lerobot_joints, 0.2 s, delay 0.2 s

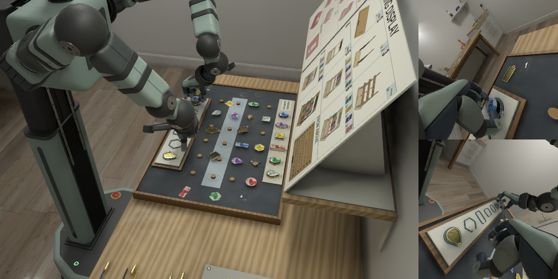R joints 129 21 13 113 -14 -27 -100, 412 -115 82, 1 1 -100, -15 99 1, 21, tips 14 16 91, 14 63 92, 5 36 62, -9 34 55. L joints 109 8 47 97 69 -48 146, 360 140 45, 0 1 -100, 94 -34 -1, 14, tips 14 -21 90, 14 -58 91, 5 -37 56, -8 -35 50. Torso joints 763. Base. Camera 705 -895 805, -21 73 -65, 97 26 -3
{"right_j1.pos": 129.5, "right_j2.pos": 21.4, "right_j3.pos": 12.8, "right_j4.pos": 112.6, "right_j5.pos": -14.1, "right_j6.pos": -26.8, "right_j7.pos": -99.6, "right_grip.pos": 26, "right_thumb_x.pos": 13.6, "right_thumb_y.pos": 16.4, "right_thumb_z.pos": 90.7, "right_index_x.pos": 13.7, "right_index_y.pos": 62.8, "right_index_z.pos": 91.9, "right_middle_x.pos": 5.1, "right_middle_y.pos": 36.4, "right_middle_z.pos": 62.1, "right_ring_x.pos": -8.6, "right_ring_y.pos": 33.9, "right_ring_z.pos": 54.9, "left_j1.pos": 109.2, "left_j2.pos": 7.6, "left_j3.pos": 47.1, "left_j4.pos": 96.7, "left_j5.pos": 68.6, "left_j6.pos": -47.6, "left_j7.pos": 146.5, "left_grip.pos": 17, "left_thumb_x.pos": 13.7, "left_thumb_y.pos": -21.1, "left_thumb_z.pos": 90.3, "left_index_x.pos": 14.1, "left_index_y.pos": -58.3, "left_index_z.pos": 91.0, "left_middle_x.pos": 5.2, "left_middle_y.pos": -36.7, "left_middle_z.pos": 56.2, "left_ring_x.pos": -8.2, "left_ring_y.pos": -34.9, "left_ring_z.pos": 50.1, "t1.pos": 762.7, "forward.pos": 0.0, "left.pos": 0.0, "turn_left.pos": 0.0}

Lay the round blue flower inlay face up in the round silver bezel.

{"right_j1.pos": 129.5, "right_j2.pos": 21.4, "right_j3.pos": 12.8, "right_j4.pos": 112.6, "right_j5.pos": -14.1, "right_j6.pos": -26.7, "right_j7.pos": -99.6, "right_grip.pos": 25, "right_thumb_x.pos": 13.6, "right_thumb_y.pos": 16.5, "right_thumb_z.pos": 90.7, "right_index_x.pos": 12.9, "right_index_y.pos": 62.4, "right_index_z.pos": 91.8, "right_middle_x.pos": 5.2, "right_middle_y.pos": 36.5, "right_middle_z.pos": 61.9, "right_ring_x.pos": -8.6, "right_ring_y.pos": 33.9, "right_ring_z.pos": 55.0, "left_j1.pos": 108.3, "left_j2.pos": 7.0, "left_j3.pos": 46.7, "left_j4.pos": 95.7, "left_j5.pos": 68.3, "left_j6.pos": -47.3, "left_j7.pos": 146.3, "left_grip.pos": 13, "left_thumb_x.pos": 13.9, "left_thumb_y.pos": -23.4, "left_thumb_z.pos": 89.0, "left_index_x.pos": 14.1, "left_index_y.pos": -56.6, "left_index_z.pos": 90.3, "left_middle_x.pos": 5.2, "left_middle_y.pos": -36.7, "left_middle_z.pos": 55.8, "left_ring_x.pos": -8.2, "left_ring_y.pos": -34.4, "left_ring_z.pos": 49.4, "t1.pos": 762.8, "forward.pos": -0.1, "left.pos": 0.0, "turn_left.pos": 0.0}
